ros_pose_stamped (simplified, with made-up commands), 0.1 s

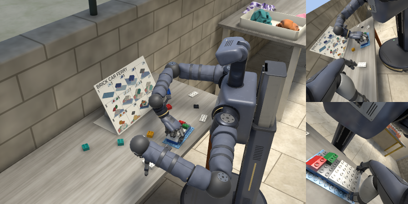R 313 86 39, 1 0 -100, -96 29 -1, 57, tips 14 11 124, 24 82 125, 7 83 125, -11 43 56, -22 42 51. L 358 420 162, 0 0 -100, -17 99 0, 96, tips 16 11 123, 22 -105 124, 6 -101 125, -10 -40 66, -21 -39 60. Base. Camera 71 1384 1177, 22 -79 -57, -96 -26 0
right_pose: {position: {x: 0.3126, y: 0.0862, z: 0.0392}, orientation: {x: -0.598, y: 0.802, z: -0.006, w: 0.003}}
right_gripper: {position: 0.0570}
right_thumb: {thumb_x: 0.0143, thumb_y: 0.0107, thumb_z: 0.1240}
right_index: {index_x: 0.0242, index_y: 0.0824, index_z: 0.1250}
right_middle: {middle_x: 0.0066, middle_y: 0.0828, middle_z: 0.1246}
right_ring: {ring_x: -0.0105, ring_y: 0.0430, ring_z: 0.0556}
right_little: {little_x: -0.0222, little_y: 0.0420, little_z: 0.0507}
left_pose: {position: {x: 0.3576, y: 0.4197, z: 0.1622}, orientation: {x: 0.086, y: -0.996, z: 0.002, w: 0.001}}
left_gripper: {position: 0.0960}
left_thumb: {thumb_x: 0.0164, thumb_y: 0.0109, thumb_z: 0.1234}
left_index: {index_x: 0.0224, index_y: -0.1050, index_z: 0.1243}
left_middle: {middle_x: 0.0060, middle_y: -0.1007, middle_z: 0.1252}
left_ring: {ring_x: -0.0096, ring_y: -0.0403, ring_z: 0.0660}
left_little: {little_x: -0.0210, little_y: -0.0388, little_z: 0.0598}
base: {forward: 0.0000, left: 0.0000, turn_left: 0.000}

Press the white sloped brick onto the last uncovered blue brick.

right_pose: {position: {x: 0.3134, y: 0.0851, z: 0.0268}, orientation: {x: -0.599, y: 0.801, z: -0.007, w: 0.000}}
right_gripper: {position: 0.0420}
right_thumb: {thumb_x: 0.0187, thumb_y: 0.0562, thumb_z: 0.1107}
right_index: {index_x: 0.0222, index_y: 0.0597, index_z: 0.1216}
right_middle: {middle_x: 0.0058, middle_y: 0.0610, middle_z: 0.1196}
right_ring: {ring_x: -0.0103, ring_y: 0.0426, ring_z: 0.0558}
right_little: {little_x: -0.0216, little_y: 0.0413, little_z: 0.0512}
left_pose: {position: {x: 0.3590, y: 0.4200, z: 0.1618}, orientation: {x: 0.086, y: -0.996, z: 0.002, w: 0.002}}
left_thumb: {thumb_x: 0.0151, thumb_y: 0.0119, thumb_z: 0.1230}
left_index: {index_x: 0.0236, index_y: -0.1058, index_z: 0.1243}
left_middle: {middle_x: 0.0059, middle_y: -0.1063, middle_z: 0.1255}
left_ring: {ring_x: -0.0096, ring_y: -0.0403, ring_z: 0.0655}
left_little: {little_x: -0.0207, little_y: -0.0387, little_z: 0.0598}
